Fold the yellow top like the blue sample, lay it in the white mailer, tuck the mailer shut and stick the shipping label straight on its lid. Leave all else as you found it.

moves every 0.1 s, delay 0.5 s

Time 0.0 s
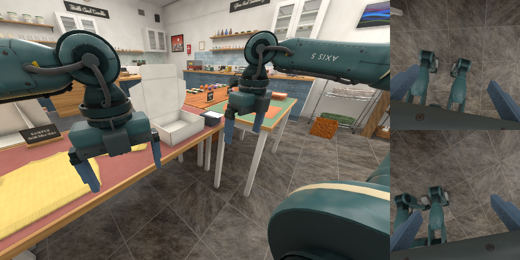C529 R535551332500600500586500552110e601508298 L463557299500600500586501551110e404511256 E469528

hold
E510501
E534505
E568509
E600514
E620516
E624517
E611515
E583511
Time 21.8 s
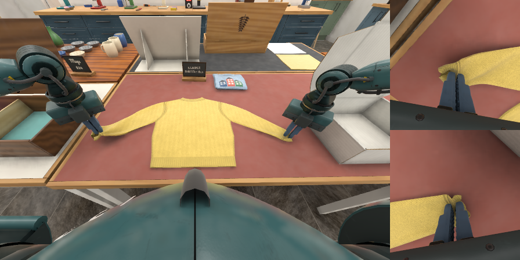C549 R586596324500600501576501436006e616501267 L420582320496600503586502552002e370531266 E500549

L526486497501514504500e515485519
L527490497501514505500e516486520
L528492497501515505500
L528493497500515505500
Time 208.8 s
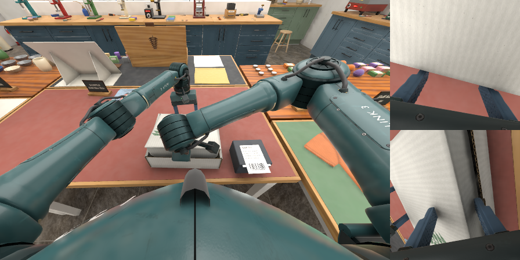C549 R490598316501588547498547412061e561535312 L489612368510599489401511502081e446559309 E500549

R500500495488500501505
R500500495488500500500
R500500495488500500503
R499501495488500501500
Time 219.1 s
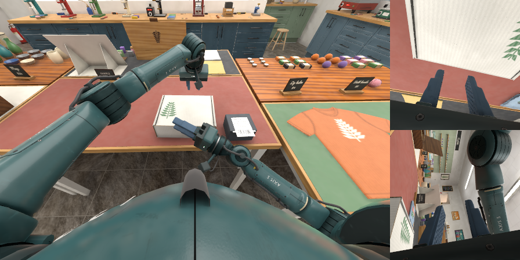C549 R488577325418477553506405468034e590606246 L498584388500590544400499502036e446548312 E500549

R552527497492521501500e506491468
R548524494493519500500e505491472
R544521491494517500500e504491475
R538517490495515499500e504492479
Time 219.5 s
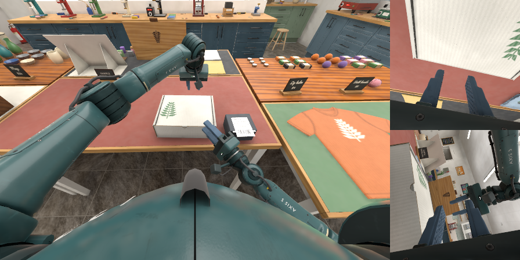C549 R514590331447482583506402483034e594605228 L498584388500590544400499502036e446548312 E500549

R532514490496512499500
R526511492497510499500
R521509493497508499500
R515506494498506499500
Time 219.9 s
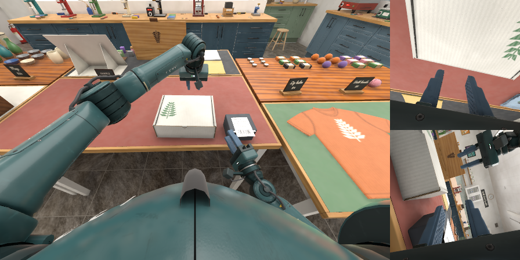C549 R536601329474492596503400493034e597601215 L498584388500590544400499502036e446548312 E500549

R509503496
R503501499500501500500
hold
hold
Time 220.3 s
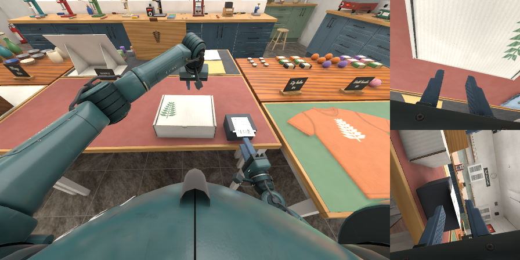C549 R550607324491498600501400498034e598598209 L498584388500590544400499502036e446548312 E500549

hold
hold
hold
hold
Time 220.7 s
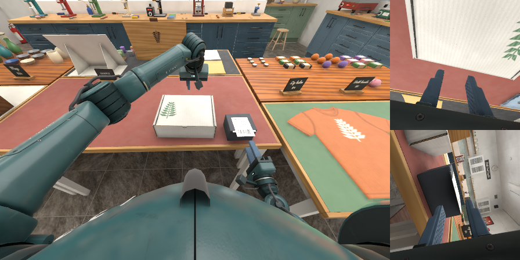C549 R553608323495500600500400500034e598597207 L498584388500590544400499502036e446548312 E500549

hold
R500499503
R500499505499501500495
R500499508
R500498510
R500499513
R500499516500500500495
R500500517
R500500516
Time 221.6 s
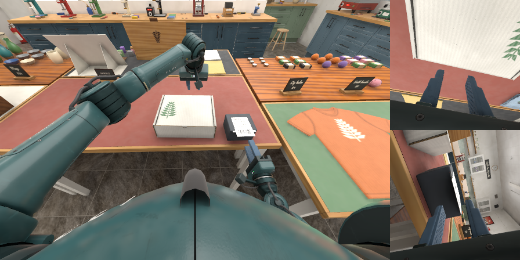C549 R553608324496500600500400500029e597598209 L498584388500590544400499502036e446548312 E500549

R500500514
R500499511
R500500508
R500500506
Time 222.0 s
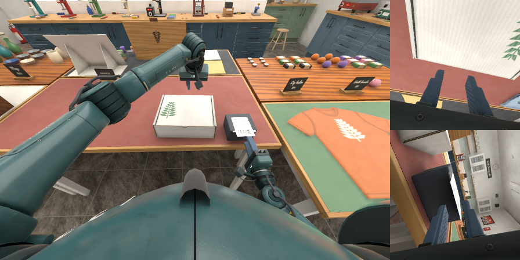C549 R553607331496500600500400500024e596601214 L498584388500590544400499502036e446548312 E500549

hold
R500500501
hold
hold
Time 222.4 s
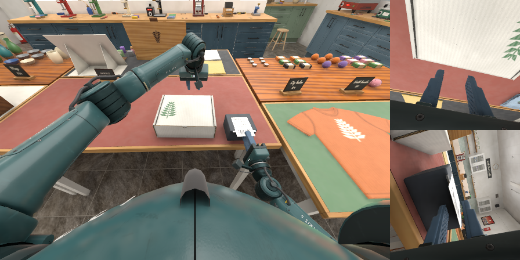C549 R553607336496500600500400500024e596602219 L498584388500590544400499502036e446548312 E500549

R500500500500500500476
hold
hold
hold
hold
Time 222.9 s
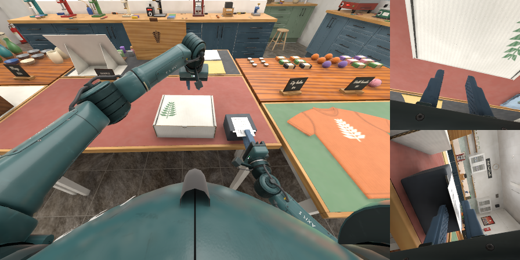C549 R553607337496501600500400501024e595603220 L498584388500590544400499502036e446548312 E500549

hold
hold
hold
hold
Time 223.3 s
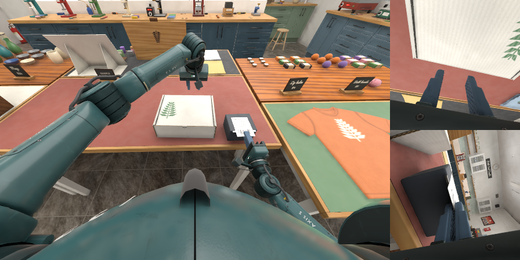C549 R553607338496500600500400500000e596603220 L498584388500590544400499502036e446548312 E500549

R500502499
R500502497
R500501495
R500501493
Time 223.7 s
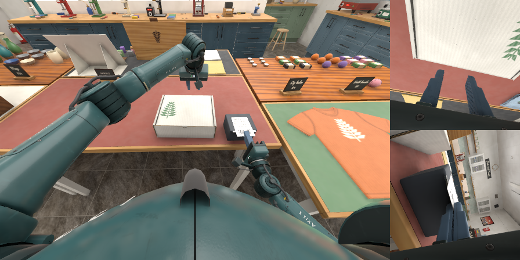C549 R553607337496500600500400500000e596603220 L498584388500590544400499502036e446548312 E500549

R500501491
R500500491e505495495
R500500494e505495497
R500499495e503497496
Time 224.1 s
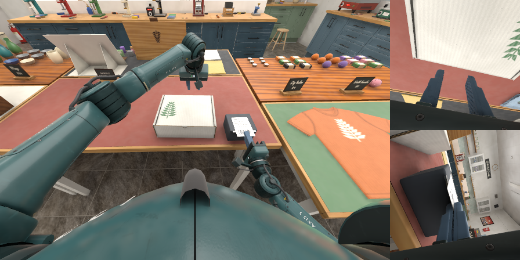C549 R553607337496500600500400500000e596602219 L498584388500590544400499502036e446548311 E500549

R500498494
R500498493
R500497494
R500497495
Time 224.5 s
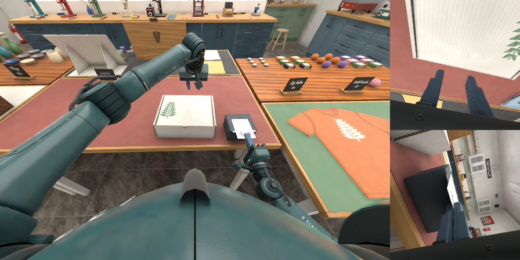C549 R553607334496500600500400500000e597601217 L498584388500590544400499502036e446548312 E500549

R500497495
R500498496
R500498497
R501498498
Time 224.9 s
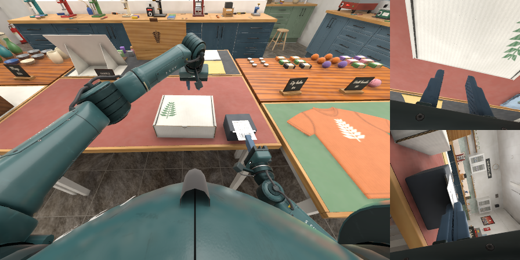C549 R553606332496501600500400501000e597600215 L498584388500590544400499502036e446548312 E500549

R501499498
R500499499
hold
hold
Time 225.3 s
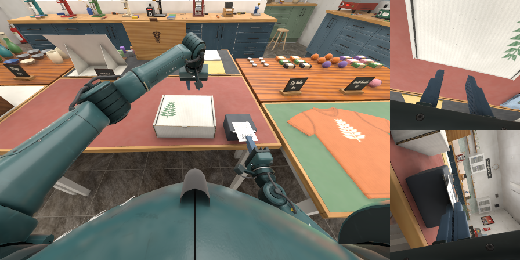C549 R553605330496500600500400501000e598599214 L498584388500590544400499502036e446548312 E500549

R500498500
R500494499
R499491499
R498489499
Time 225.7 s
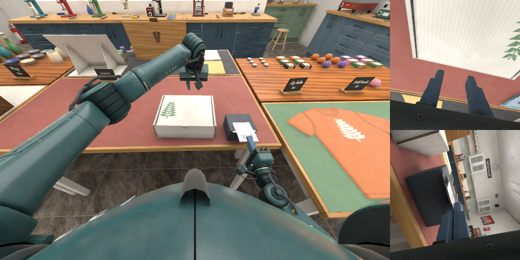C549 R553605329496500600500400500000e598599213 L498584388500590544400499502036e446548312 E500549

R497485499
R495482499
R493482500
R492484501
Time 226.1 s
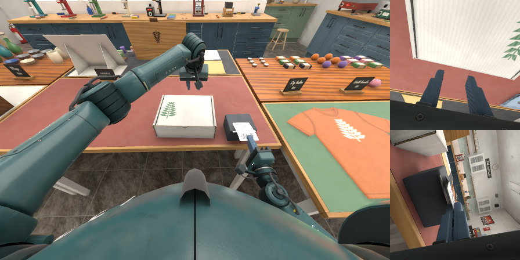C549 R553603329496500600500400500000e599599213 L498584388500590544400499502036e446548312 E500549

R489485502
R487486504
R486489505501501500500
R485490505
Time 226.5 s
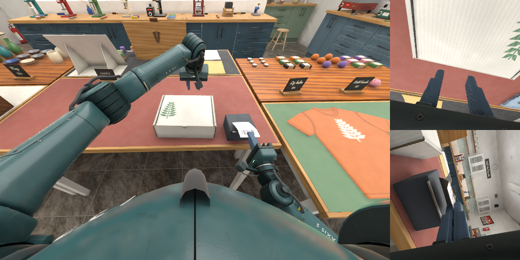C549 R551595329496500600500400500000e600598216 L498584388500590544400499502036e446548312 E500549

R486493505
R488495505
R491497504
R494498502
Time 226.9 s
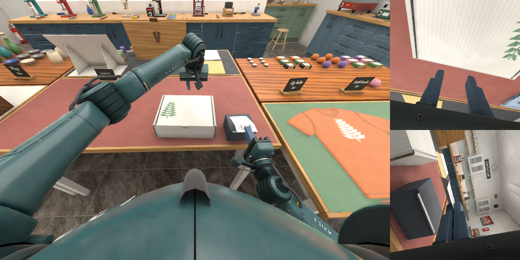C549 R546589330497500600500400500000e598602221 L498584388500590544400499502036e446548312 E500549

R497499501
hold
hold
hold
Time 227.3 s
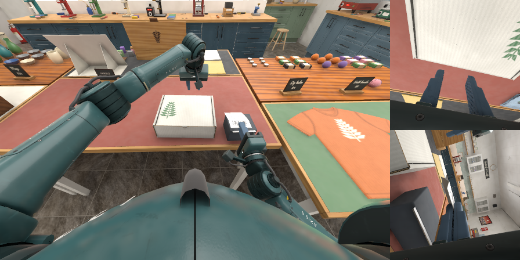C549 R540587332498499600500400499000e593605225 L498584388500590544400499502036e446548312 E500549

R496500502
R491500503499501500500
R485500505
R480500507
R476501511
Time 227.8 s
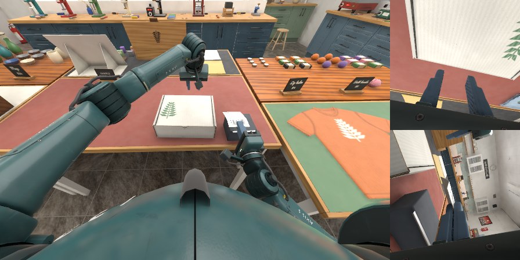C549 R540587333497499600500400499000e592606226 L498584388500590544400499502036e446548312 E500549

R472502513500501500500
R471502514499501499500
R471502515499501499500
R471502516499501500500
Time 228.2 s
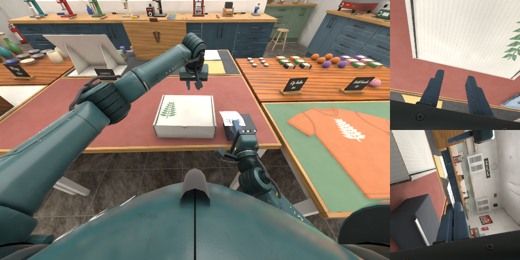C549 R534587335498500600500400500000e586609230 L498584388500590544400499502036e446548312 E500549

R472502517
R472502517499500500500e474501521
R473502517498501500500e475500521
R473503519
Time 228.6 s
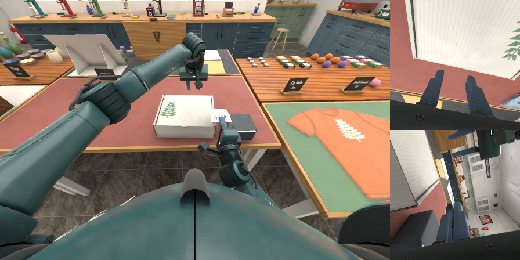C549 R521587341500501600500400501000e573613238 L498584388500590544400499502036e446548312 E500549

R474504520
R476505522498500500500
R479506523
R485508522498500500500
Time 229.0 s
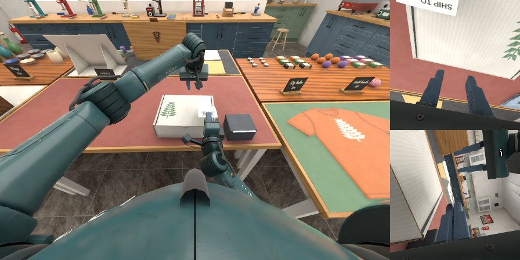C549 R509588349501503600500400503000e560614247 L498584388500590544400499502036e446548312 E500549

R491509519498500500500
R495508514
R497506510499500500500
R498503505
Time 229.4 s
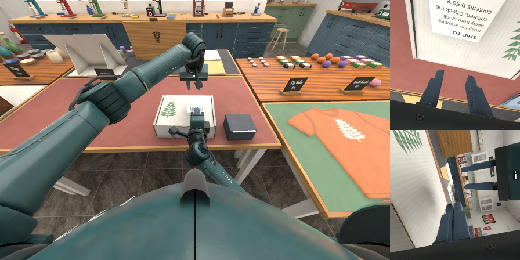C549 R499590358502505600500400505000e550612255 L498584388500590544400499502036e446548312 E500549

hold
hold
hold
R501501500499500500500 L499502500
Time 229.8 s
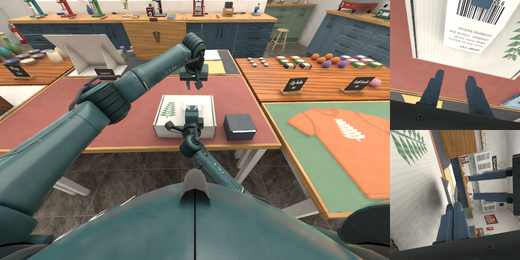C549 R496594365502507600500400507000e547610260 L498584388500590544400499502036e446548312 E500549

R501502500 L499504499499500500500
R500503500 L499506499
R500503499499500500500 L499508498498500500500
R500504499 L497510498498500500500
R500504499499500501500 L497512498498500500500
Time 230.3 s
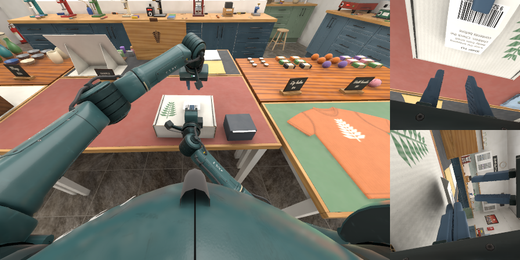C549 R495594365502507600500400507000e546610260 L498584388500590544400499502036e446548312 E500549

R500505499498500500500 L498513498497500500500
R500504499498500500500 L499513498
R500504499 L500513497498500500500
R499505499499500500500 L499513498498500500500
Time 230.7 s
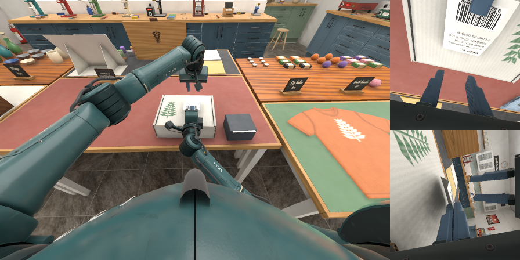C549 R496595365502509600500400509000e546610259 L497587388500591542400499502036e446549311 E500549

R500505500498500500500 L499513498498500500500
R500504500 L500513498498500500500
R500503499499500500500e503499502 L500512498498500500500
R500504499499500500500e505499505 L500509499498500500500
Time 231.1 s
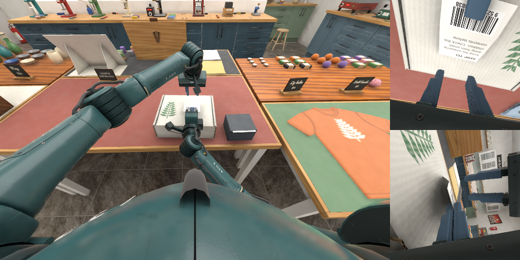C549 R496597364502511599500401511000e546611259 L496593387500592539400499502036e446552311 E500549

Re504499504 L499507500
R500502500499500500500 L500505500
hold
hold
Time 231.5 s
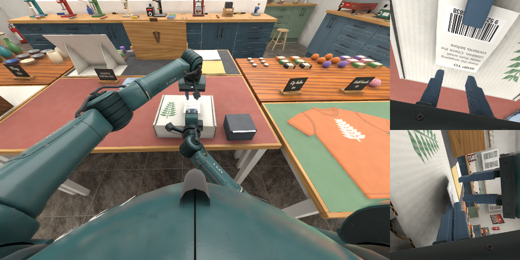C549 R496599364502513599500401513000e547610259 L496598386499593536400499502036e447554311 E500549

hold
hold
hold
hold
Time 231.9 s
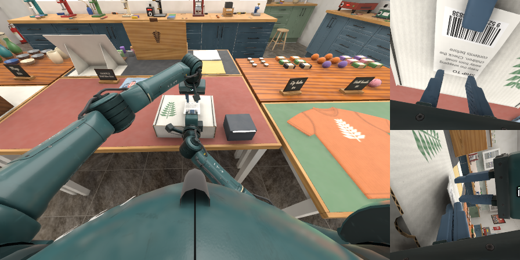C549 R496600364502514599500401514000e548610260 L496601386499594534400499502036e447554310 E500549

hold
L499501501
L499502501
L500503500
L501504499
L500504500
L500504500
L500504500
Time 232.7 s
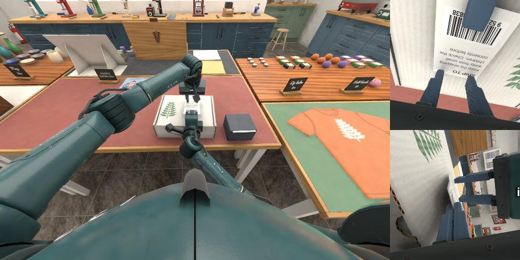C549 R496600364502514599500401514000e548610260 L496601386499594535400499502036e447555310 E500549

L500503500
L500503500
L500504500
hold
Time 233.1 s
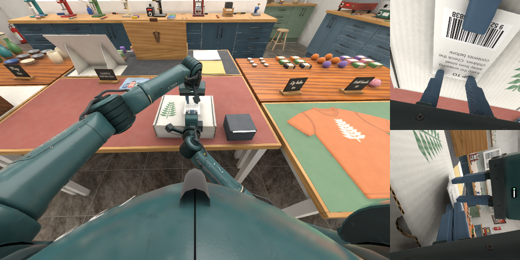C549 R496600364502514599500401514000e548610260 L496603386499594534400499502036e447555310 E500549

hold
hold
hold
hold
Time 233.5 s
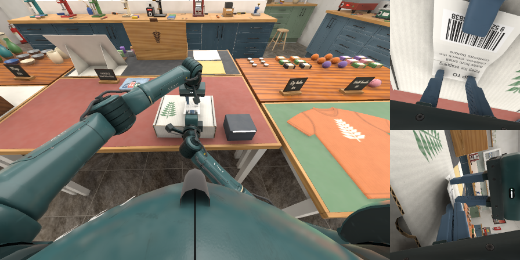C549 R496600364502514599500401514000e548610260 L496604386500594535400499502036e447556310 E500549

hold
hold
hold
L500504500
hold
hold
R500500500500500500513
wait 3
R500501499
R500500495 L500505500
R499499490
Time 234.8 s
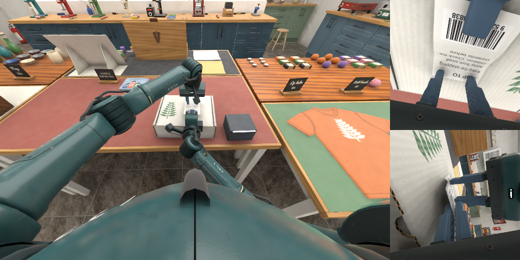C549 R496600364502514599500401514013e548610260 L496604386500594535400499502036e447556310 E500549

R499498486 L499504500
R500497483e507504491
R502497479500500501500e511504491
R505496477
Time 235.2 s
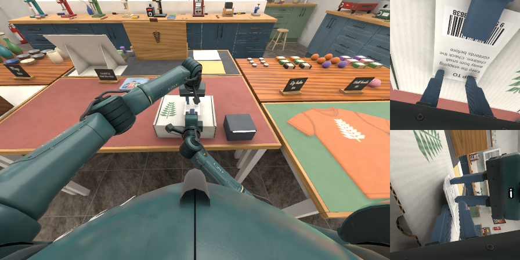C549 R496600363502514599500401514013e548611259 L496604386500594535400499502036e447556310 E500549

R508495477501500500500
R511495478
R513494480501499500500
R515493482501499500500
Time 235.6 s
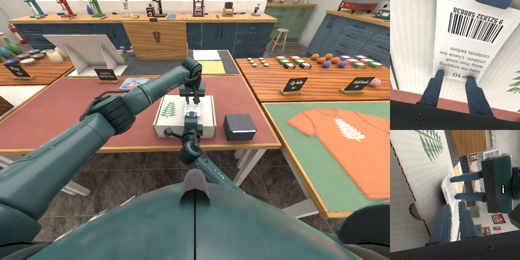C549 R496598356502514599501401514013e550612255 L496604386500594535400499502036e447556310 E500549

R516493483502499500500
R518493484502499500505
R520493486
R521493488502500500508
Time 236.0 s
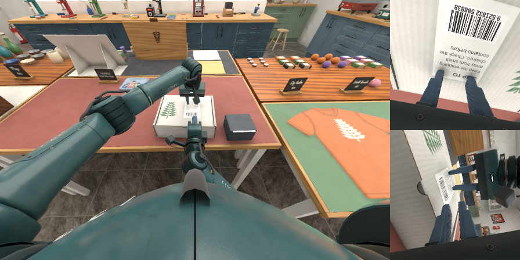C549 R500596346501513599501401513013e556614248 L496604386500594535400499502036e447556310 E500549

R521494490502500500500
R520495492502499500504
R518496494
R515496496501500500500
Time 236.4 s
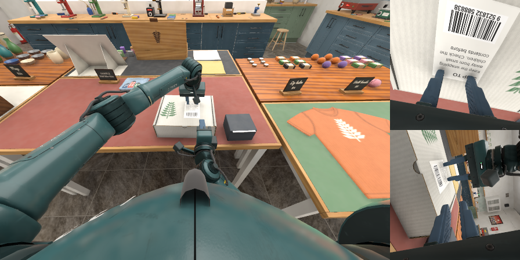C549 R508592339500511599501401511018e564614242 L496604386500594535400499502036e447556310 E500549

R511497498501500500500
R506498499
R503500500
R501500500500500500503
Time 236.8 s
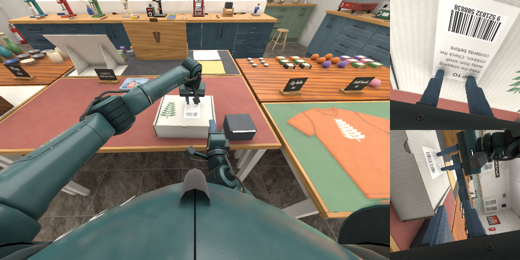C549 R516590335499508600501400508028e573613238 L496604386500594535400499502036e447556310 E500549

hold
hold
hold
hold
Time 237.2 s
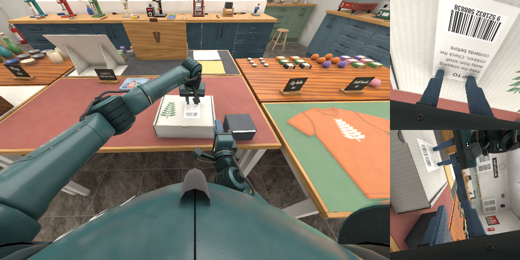C549 R520589334499507600501400507028e576612236 L496604386500594535400499502036e447556310 E500549

hold
hold
R500501501
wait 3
L500501500
hold
L500499497498500500500
L499496494497500500500
L499495491495500500500
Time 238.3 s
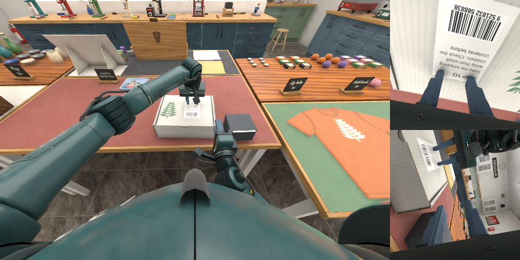C549 R520589334498507600501400507031e576612236 L496604386500594535400499502036e447556310 E500549

L500496487493500500500
L500499485492500500500
L499501486493499500500
L499504488494499500500
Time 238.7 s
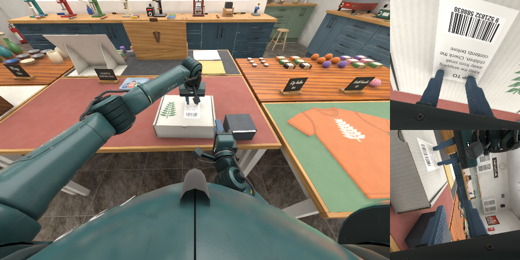C549 R520589334498507600501400507031e576612236 L496603384500595532400499502036e447555310 E500549

L500505490495500500500
L500504493496500500500
L500503496
L500502498499500500500
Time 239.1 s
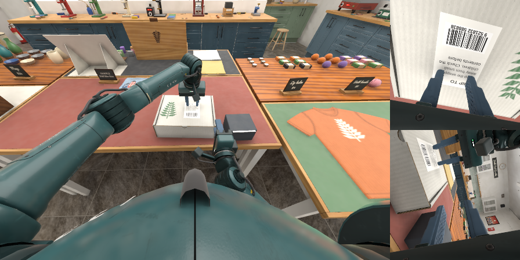C549 R520589334498507600501400507031e576612236 L495602379500597522400499502036e446555310 E500549

hold
hold
hold
L500501500
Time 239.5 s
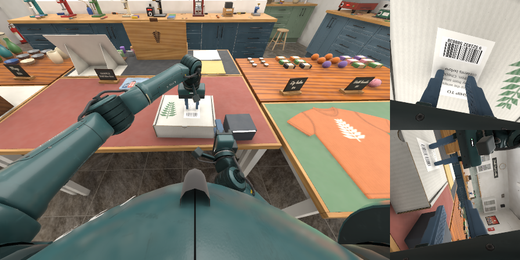C549 R520589334498507600501400507031e576612236 L495604376500599517400499501036e446556310 E500549

L500503500
L500505500
L500507500
R500501501
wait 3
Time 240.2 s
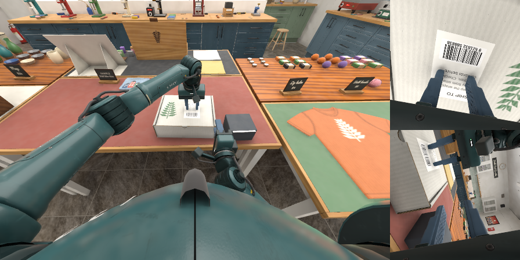C549 R520589334498507600501400507031e577612236 L495604376500599517400499501036e446556310 E500549

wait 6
L500502500
L500502499
L500500496499500500500
L500497492498500500500
L500495489495500500500
L500495486493500500500
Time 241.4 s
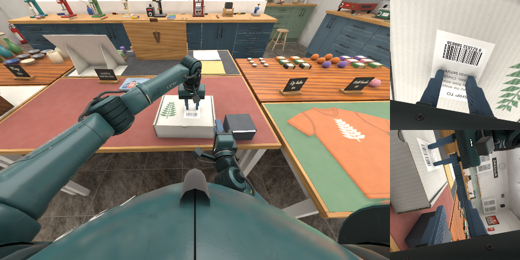C549 R520589334498507600501400507031e577612236 L495604376500599517400499501036e446556310 E500549

L500498484492501500500
L499502485493501500500
L499505487494500500500
L500505490495500499500
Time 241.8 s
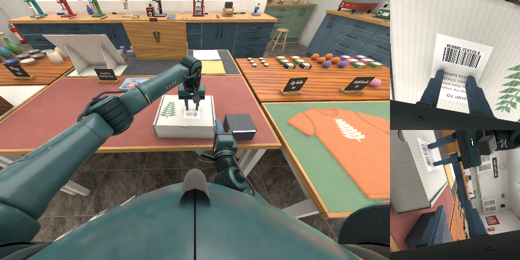C549 R520589334498507600501400507031e576612236 L495603373499599515400499501036e445556310 E500549

L500504492
L500504495498500500500
hold
hold
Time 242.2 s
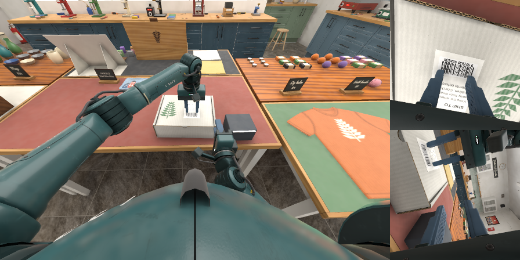C549 R520589334498507600501400507031e576612236 L495603367499600504400499502036e445557310 E500549

hold
L500503500
L500504500
L500505500
